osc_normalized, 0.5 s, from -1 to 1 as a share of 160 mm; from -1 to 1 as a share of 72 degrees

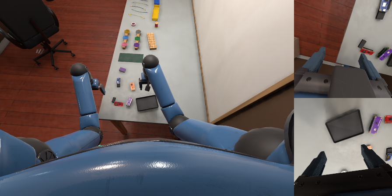R 503 -35 935, 0 0 -100, 0 100 0, 94. L 493 309 906, 0 0 -100, 0 -100 0, 94. Camera 92 -2 1633, 43 -2 -90, -4 -100 0

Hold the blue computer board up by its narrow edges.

[0.001, 0.000, -0.244, 0.000, 0.000, 0.000, -1.00, 0.000, -0.006, -0.243, 0.000, 0.000, 0.000, -1.00]
